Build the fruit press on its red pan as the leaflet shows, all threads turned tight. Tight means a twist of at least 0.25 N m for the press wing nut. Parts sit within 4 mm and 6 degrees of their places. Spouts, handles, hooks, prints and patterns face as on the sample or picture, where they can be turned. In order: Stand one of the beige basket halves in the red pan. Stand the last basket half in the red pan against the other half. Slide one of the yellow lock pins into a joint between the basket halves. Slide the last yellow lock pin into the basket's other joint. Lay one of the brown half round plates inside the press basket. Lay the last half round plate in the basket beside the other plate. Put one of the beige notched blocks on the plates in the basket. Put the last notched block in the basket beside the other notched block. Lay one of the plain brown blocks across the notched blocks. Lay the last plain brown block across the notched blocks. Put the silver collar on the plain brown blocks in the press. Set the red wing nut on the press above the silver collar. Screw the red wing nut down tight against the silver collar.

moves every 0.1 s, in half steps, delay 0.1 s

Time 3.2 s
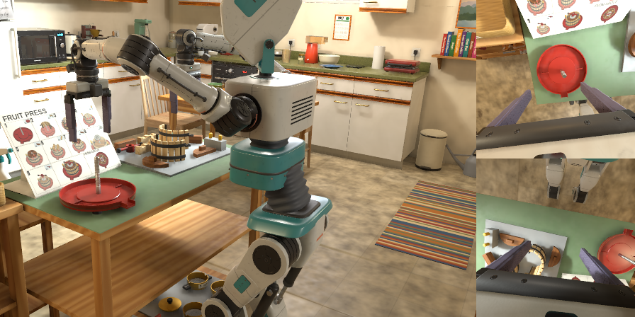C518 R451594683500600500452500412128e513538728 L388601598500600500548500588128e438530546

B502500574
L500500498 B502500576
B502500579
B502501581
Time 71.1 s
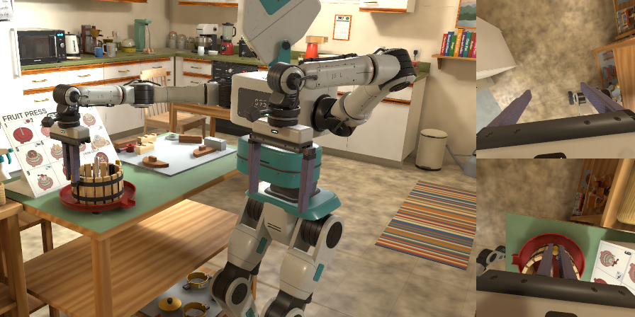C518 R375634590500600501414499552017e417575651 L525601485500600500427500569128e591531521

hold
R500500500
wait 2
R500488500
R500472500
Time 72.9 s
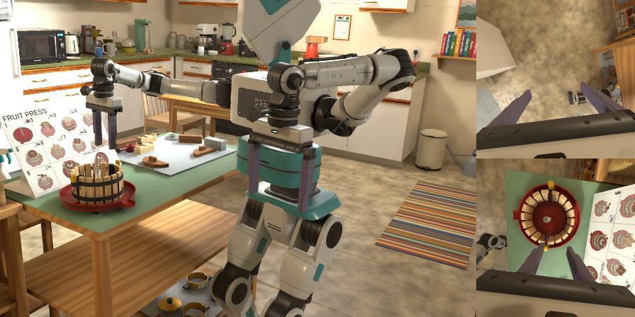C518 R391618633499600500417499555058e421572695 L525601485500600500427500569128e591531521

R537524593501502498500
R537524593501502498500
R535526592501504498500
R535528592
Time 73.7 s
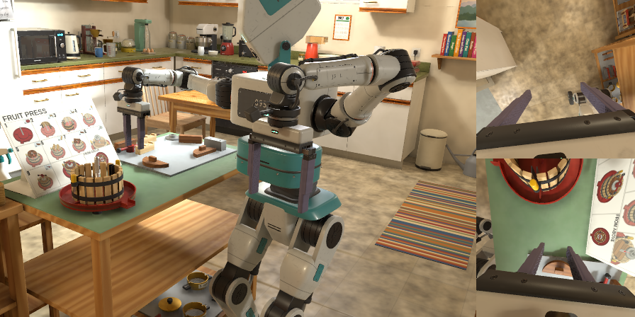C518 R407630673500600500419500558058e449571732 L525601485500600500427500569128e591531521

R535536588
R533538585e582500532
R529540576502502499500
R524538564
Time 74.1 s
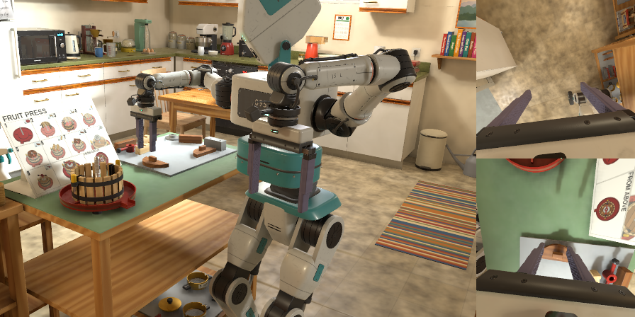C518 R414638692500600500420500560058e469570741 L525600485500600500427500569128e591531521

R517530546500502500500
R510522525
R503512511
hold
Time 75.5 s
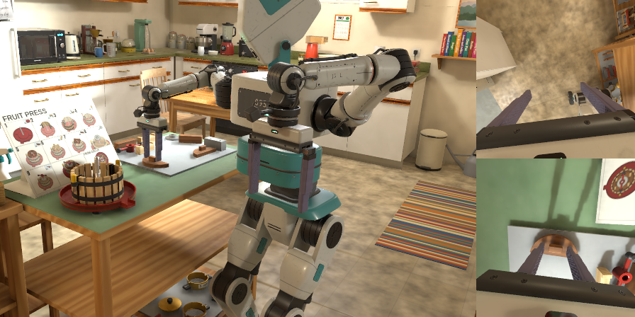C518 R418650701500600500420500561058e478569744 L525601485500600500427500569128e591531521

hold
hold
R500500500500500500460
R500500500500500500460
R500500500500500500460
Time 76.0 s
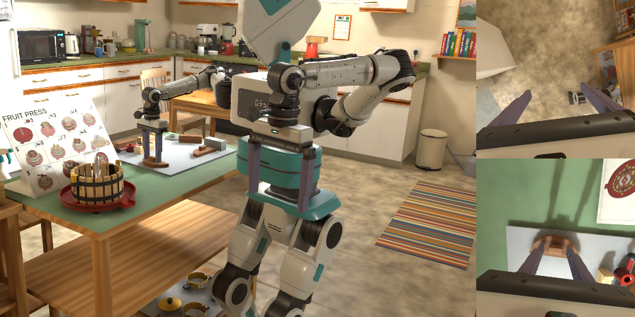C518 R418651701500600500420500561058e478570744 L525601485500600500427500569128e591531521

hold
R500500500500500500460
R500500500500500500490
R500500500500500500490
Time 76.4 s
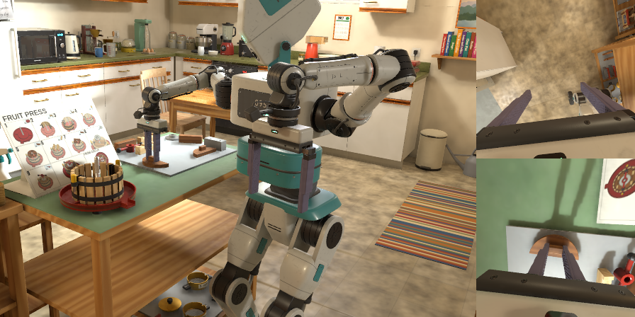C518 R418651701500600500420500561034e478570744 L525601485500600500427500569128e591531521

R500500500500500500490
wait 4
R501486498
R504472493500496500500
R515458475500488500500
R527448453500480500500
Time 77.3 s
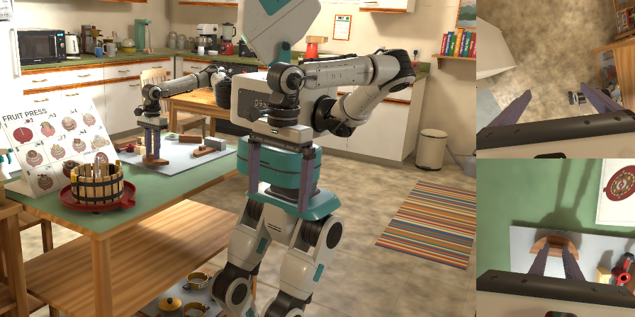C518 R418647700500600500419500559034e478570744 L525601485500600500427500569128e591531521

R536448433501472498500e482504497
R540456420501466498500e465510493
R537464415500464500500
R533470416500462500500
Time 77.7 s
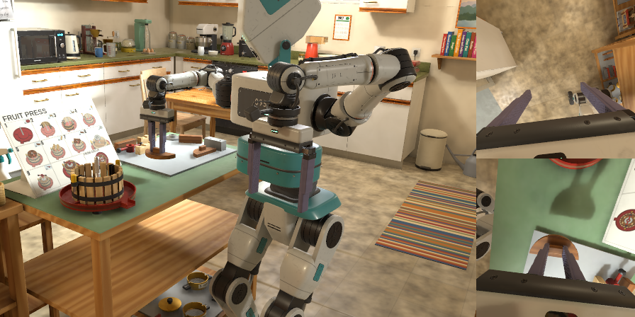C518 R426637684500600501408499539034e475570743 L525601485500600500427500569128e591530521

R526474418499462498500
R518476418499464498500
R511478418498464499500
R507480419498462499500
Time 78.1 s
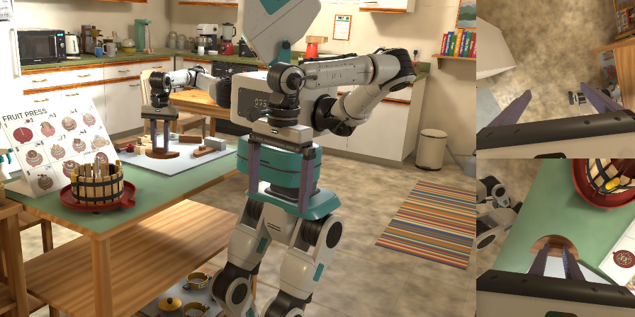C518 R431631666500600501401500512034e459570737 L525601485500600500427500569128e591530521

R502482424500462500500
R495484424500464500500
R489484425500464500500
R483484425498464499500
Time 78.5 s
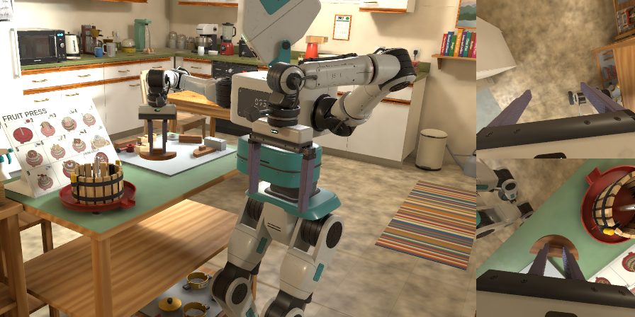C518 R431627649500600501401500483034e440571725 L525601485500600500427500569128e591530521

R476486427498464499500
R469488430500462500500
R463490430500462500500
R458490431499464502500
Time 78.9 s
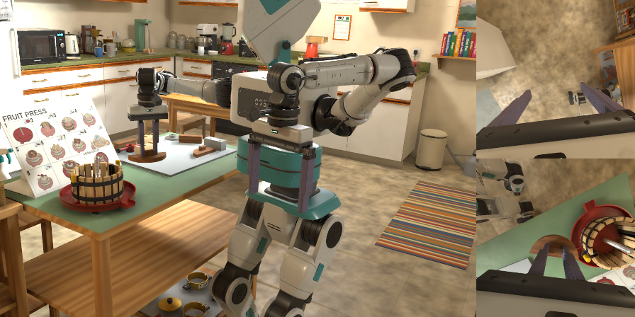C518 R425624633501600501410501456034e427573708 L525601485500600500427500569128e591530521

R452492433498464501500e469498436
R445494434498462501500e473496437
R439494434499462502500e476500434
R434496437499464502500e481500433
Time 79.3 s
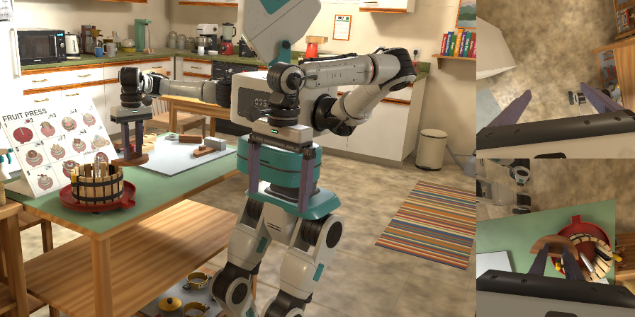C518 R414623618501600500427501432034e420573693 L525601485500600500427500569128e591530521

R432500443499466502500e485500440
R437504450498470501500e489500447
R453510465498480501500e493502463
R470512480499488502500e497500481
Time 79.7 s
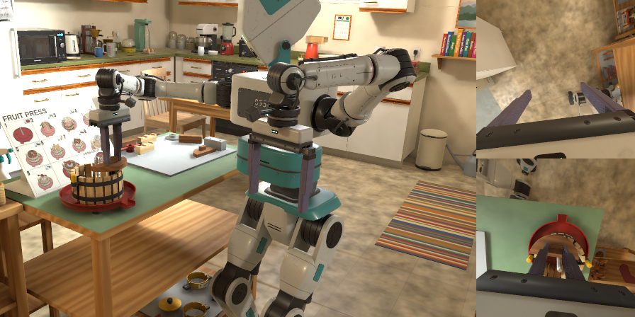C518 R401623606501600500445501417034e416573678 L525601485500600500427500569128e591531521

R486508492499494502500
hold
hold
hold
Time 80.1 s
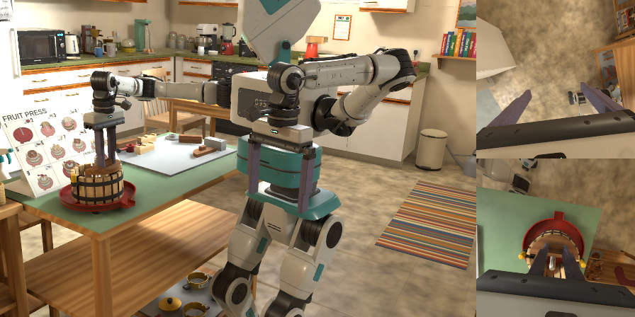C518 R398624605500600500448500414034e416573676 L525601485500600500427500569128e591530521

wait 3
R492500506
R484506512
R487522509
R495536505
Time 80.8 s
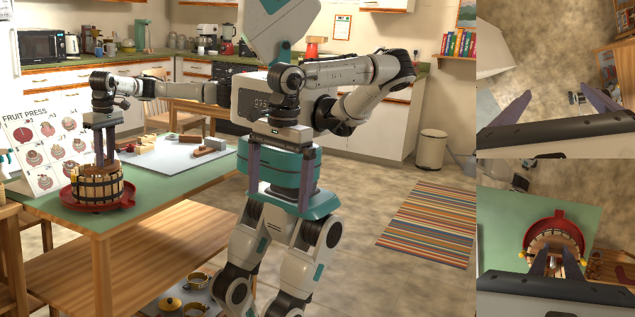C518 R396625606500600500448500415034e416574677 L525601485500600500427500569128e591530521

R498544501
R500548500
R500550500
R500550500
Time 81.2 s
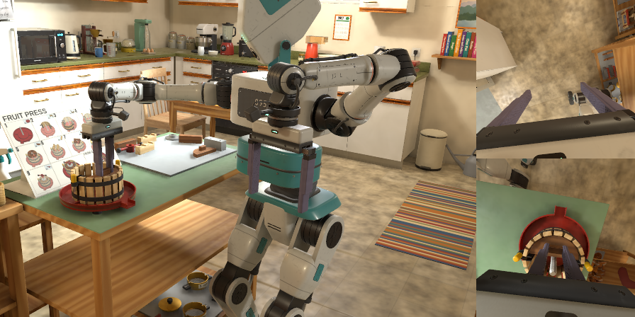C518 R395634606500600500448500415034e416577678 L525601485500600500427500569128e591530521

R500548500
R500544500
R500532500
R500520500
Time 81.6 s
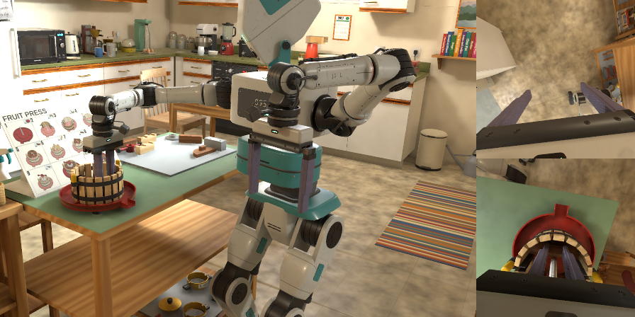C518 R395645606500600500448500415034e417581678 L525601485500600500427500569128e591530521

hold
hold
hold
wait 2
R500500500500498500511
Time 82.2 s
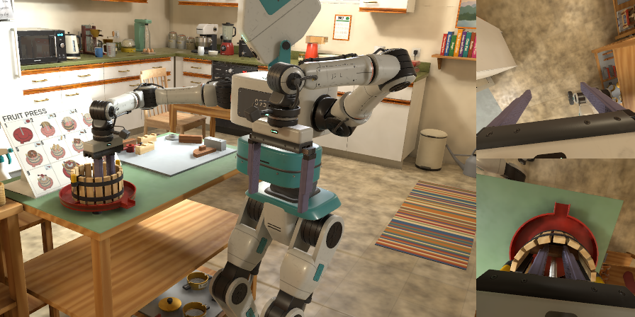C518 R395648607500600500448500415034e417582679 L525601485500600500427500569128e591530521

hold
R500500500500500500500
hold
hold
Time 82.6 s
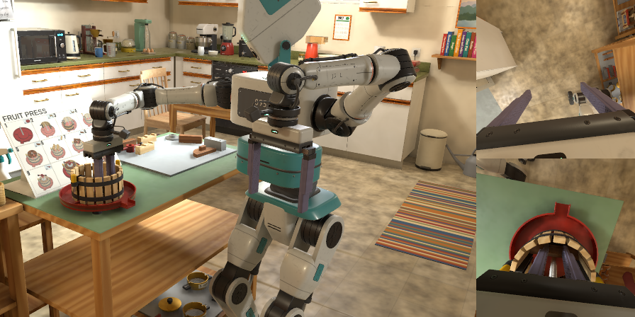C518 R395648607500600500449500414036e417582679 L525601485500600500427500569128e591530521

hold
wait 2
R500488500
R500472500
R500450500
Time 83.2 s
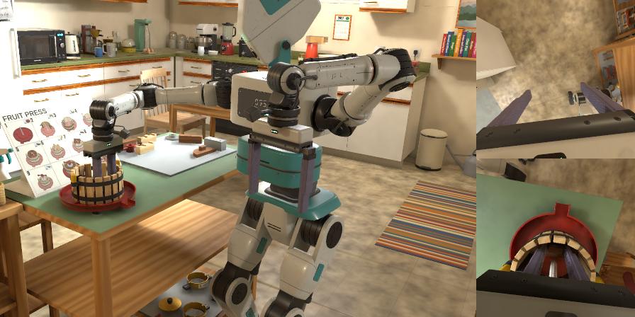C518 R395647606500600500449500414045e417581678 L525601485500600500427500569128e591530521

R500432500
R500422500
R501418498
R502420501
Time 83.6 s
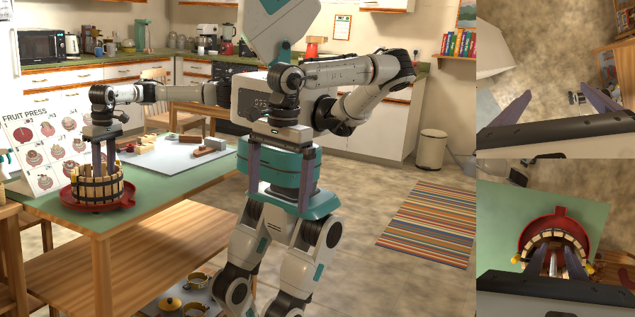C518 R395633606500600500449500414045e416577678 L525601485500600500427500569128e591530521

R500426500
R500444500
R500466500
R500484500
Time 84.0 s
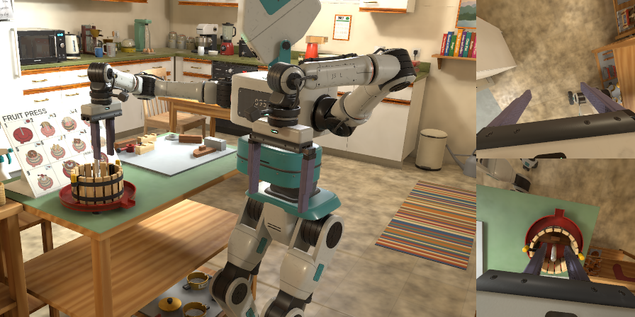C518 R396617606500600500449500414045e416572675 L525601485500600500427500569128e591530521

hold
hold
hold
B500500496
B500500485
